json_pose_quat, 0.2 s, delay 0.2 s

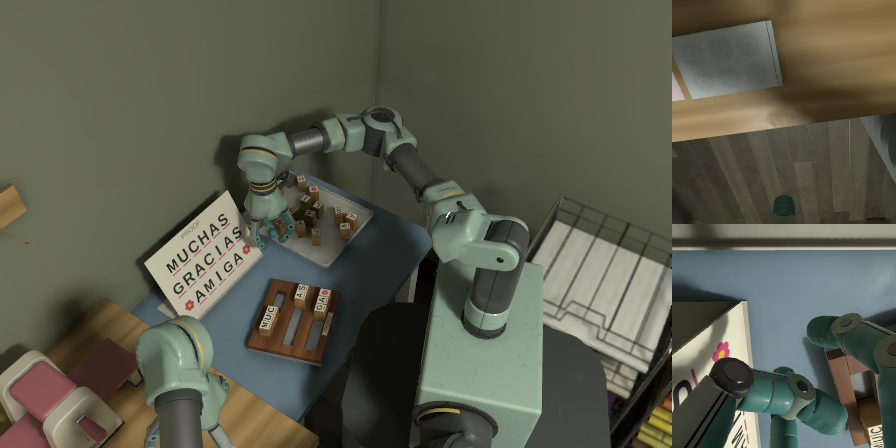R 491 -321 84, -5 6 -100, -64 76 8, 35, tips 0 27 106, 21 13 147, -22 12 147. L 411 226 248, 0 0 -100, 0 -100 0, 142, tips 0 82 147, 71 -41 147, -71 -41 147. Base. Camera 119 580 1161, 16 -66 -73, -97 -23 0
{"right": {"position": [0.491, -0.321, 0.084], "rotation": [0.011, 0.342, -0.939, -0.037], "gripper": 0.035, "thumb": [0.000, 0.027, 0.106], "index": [0.021, 0.013, 0.147], "middle": [-0.022, 0.012, 0.147]}, "left": {"position": [0.411, 0.226, 0.248], "rotation": [0.001, -1.000, 0.000, 0.000], "gripper": 0.142, "thumb": [0.000, 0.082, 0.147], "index": [0.071, -0.041, 0.147], "middle": [-0.071, -0.041, 0.147]}, "base": [0.000, 0.000, 0.000]}

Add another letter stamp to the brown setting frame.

{"right": {"position": [0.553, -0.414, 0.074], "rotation": [-0.022, 0.546, -0.837, 0.035], "thumb": [0.000, 0.027, 0.105]}}
